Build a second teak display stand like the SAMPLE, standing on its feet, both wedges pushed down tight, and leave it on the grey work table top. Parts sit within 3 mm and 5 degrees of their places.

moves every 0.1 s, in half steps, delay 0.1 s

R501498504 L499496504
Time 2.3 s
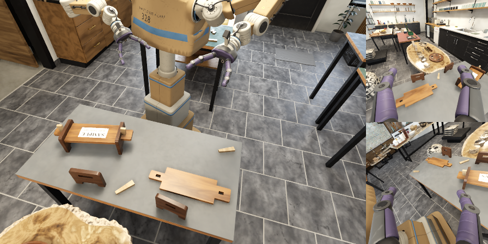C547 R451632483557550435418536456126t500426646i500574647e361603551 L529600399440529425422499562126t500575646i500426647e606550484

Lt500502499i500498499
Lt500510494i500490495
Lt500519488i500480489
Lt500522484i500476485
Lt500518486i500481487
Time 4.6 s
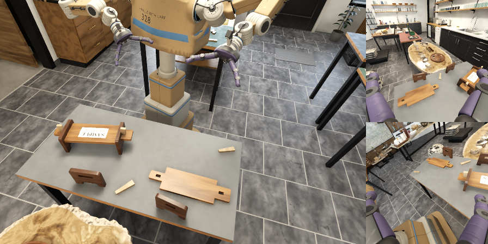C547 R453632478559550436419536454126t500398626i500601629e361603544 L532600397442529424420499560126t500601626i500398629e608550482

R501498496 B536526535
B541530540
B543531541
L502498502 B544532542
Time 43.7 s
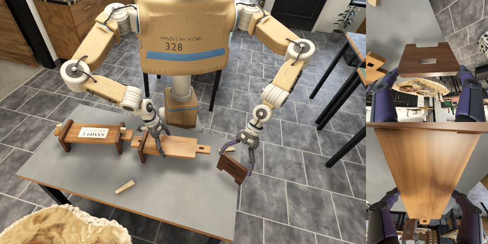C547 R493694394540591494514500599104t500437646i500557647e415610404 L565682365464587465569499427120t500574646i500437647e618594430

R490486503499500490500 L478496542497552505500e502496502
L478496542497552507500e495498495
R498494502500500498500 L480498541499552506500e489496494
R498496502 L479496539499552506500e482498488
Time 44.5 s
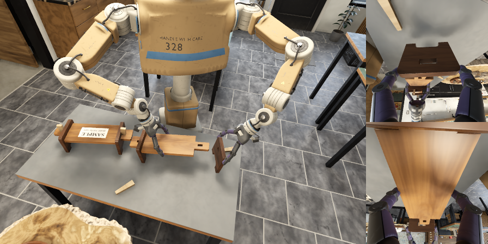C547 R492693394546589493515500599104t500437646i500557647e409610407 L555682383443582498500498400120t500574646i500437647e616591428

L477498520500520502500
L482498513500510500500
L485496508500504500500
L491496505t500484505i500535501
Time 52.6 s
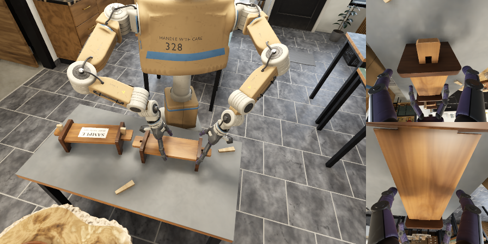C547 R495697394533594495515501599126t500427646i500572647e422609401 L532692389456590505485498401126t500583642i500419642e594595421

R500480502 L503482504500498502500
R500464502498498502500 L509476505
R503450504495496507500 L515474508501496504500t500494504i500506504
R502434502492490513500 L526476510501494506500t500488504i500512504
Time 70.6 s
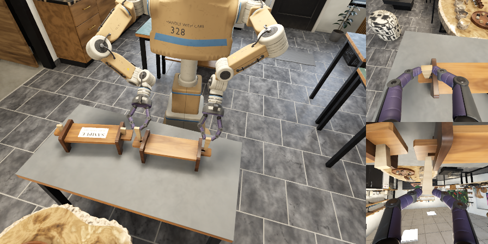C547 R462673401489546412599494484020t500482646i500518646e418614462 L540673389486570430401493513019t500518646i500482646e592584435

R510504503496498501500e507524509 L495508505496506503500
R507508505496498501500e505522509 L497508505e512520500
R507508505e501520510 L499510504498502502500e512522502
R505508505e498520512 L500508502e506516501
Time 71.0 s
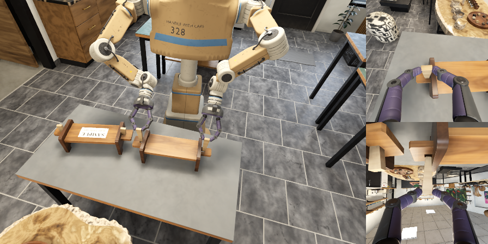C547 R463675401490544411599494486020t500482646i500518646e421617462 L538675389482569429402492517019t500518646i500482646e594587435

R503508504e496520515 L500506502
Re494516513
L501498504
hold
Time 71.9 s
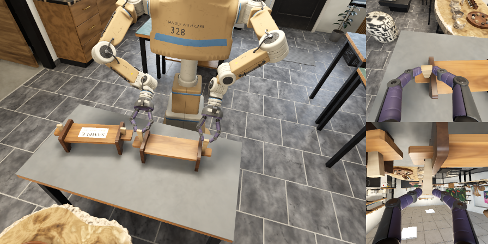C547 R464677401490543410599494486020t500482646i500518646e420621465 L538677389481568429402491517019t500518646i500482646e595589435

R503516504 L498518502
R503522504 L498520502e502524502
R503522504 L499522504e503528504
R505522505 L501522504e501526504
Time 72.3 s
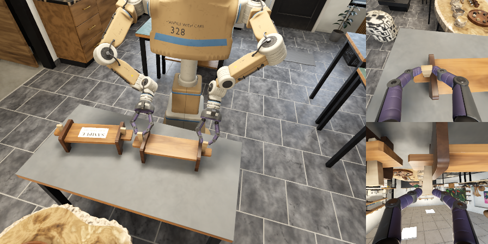C547 R464682401490543410599494486020t500482646i500518646e421624466 L538681389482568429402491517019t500518646i500482646e594593435

R503518506 L501520504e499524504
R503514506 L500514502
R503508504 L500508502
R503502504 L500504502
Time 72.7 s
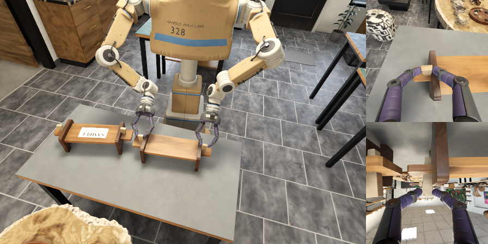C547 R464686401490543410599494486020t500482646i500518646e422627468 L538686389481568429402491517019t500518646i500482646e594597436

R503500504
R503500504 L500500502
Lt500493498i500508498
hold
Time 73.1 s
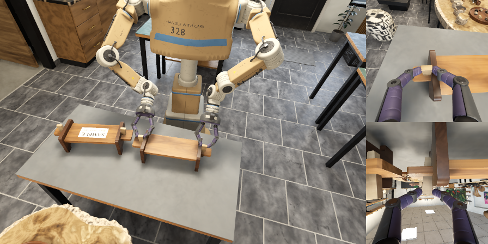C547 R464687401490543410599494486020t500482646i500518646e423627468 L537686389481568429402491517019t500518646i500482646e594598436

Rt500507497i500491497
Rt500508497i500489496
Rt500510496i500487495
Rt500511496i500485495
Rt500509497i500488496 L503498504500498500500t500495498i500507498
Rt500503499i500496499 Lt500498499i500502499
R501498504t500499500i500501500 Lt500501500i500499500
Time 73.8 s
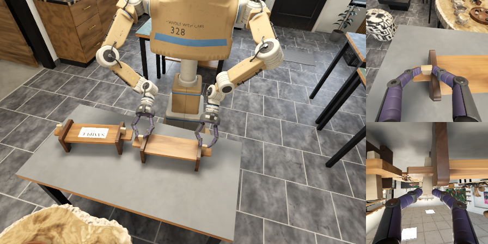C547 R464687401490543410599494486019t500482646i500518646e423627468 L537686389482568429402491517020t500518646i500481646e594598436

Rt500497500i500503500 Lt500503500i500497500
Rt500496500i500504500 Lt500504500i500495500
Li500496500
Rt500497500 Lt500503500i500499500
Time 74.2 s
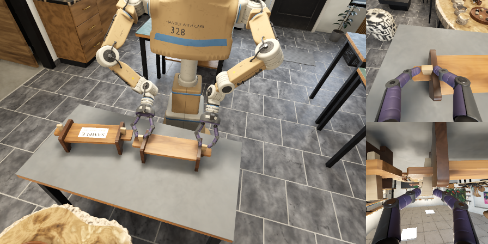C547 R464687401490543410599494486026t500478646i500521646e422627468 L538687389482568429402491517027t500522646i500478646e594598436

Li500500501
Ri500501500 L500496502
R502492502 L500492502
R502484502t500494500i500507500 L500486502t500505500i500495500
R501470504t500490500i500510500 L500472502t500510500i500490500
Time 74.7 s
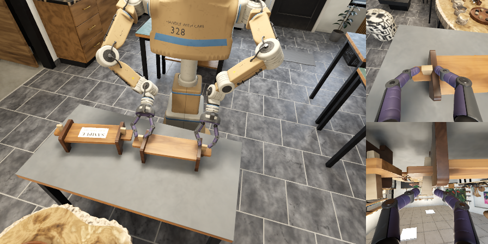C547 R464686401490543410599494486031t500476646i500523646e422627468 L537686389482568429402491517031t500524646i500477647e594598436

R501456504e486486498 L502456502
R501442504e484486498 L500440502
R501440504500500500500 L500432502
R501448504 L500430502
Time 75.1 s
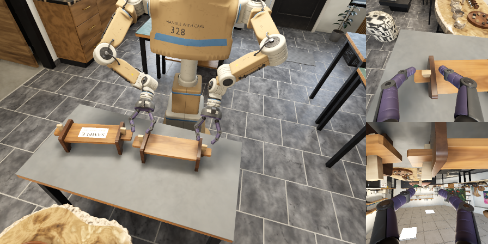C547 R464677401491544411599493486049t500466646i500532646e420624467 L537676389482568429402491517050t500534646i500468647e596593435

R503464504 L500440502
R503480504 L502456502
L502472502
R501496504 L500486502
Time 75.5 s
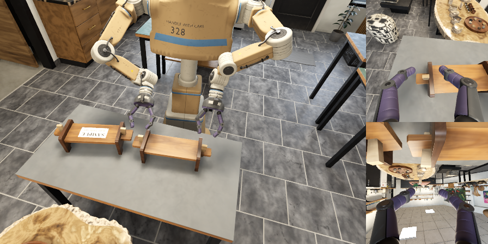C547 R464671401491544411599493486050t500466646i500533646e419620465 L538665389482568429402491517050t500534646i500467647e598586435

L500494502
hold
hold
hold
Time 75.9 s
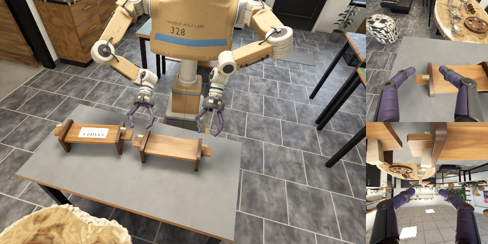C547 R464671401491544411599493486050t500466646i500533646e420620465 L538664389482568429402491517050t500534646i500467647e598585435

hold
hold
hold
hold
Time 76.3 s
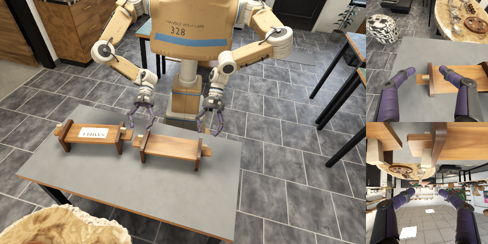C547 R464671401491544411599493486050t500466646i500533646e420620465 L538664389482568429402491517050t500534646i500467647e598585435

hold
hold
hold
hold
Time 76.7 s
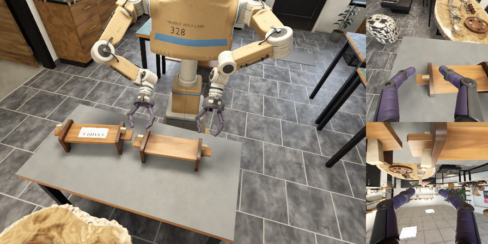C547 R464671401491544411599493486050t500466646i500533646e420620465 L538664389482568429402491517050t500534646i500467647e598585435

done
